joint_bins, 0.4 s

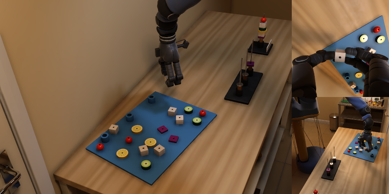R joints -15 127 -48 84 -25 40 -5, 406 -1023 106, 0 0 -100, -23 97 0, 24, tips 0 -24 158, 15 22 160, -15 22 160. Torso joints 672. Base. Camera 546 177 897, -3 -81 -58, -99 9 -8

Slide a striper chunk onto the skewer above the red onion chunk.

147 137 85 132 151 137 81 15 128 128 128 128 128 128 128 128 128 128 128 128 128
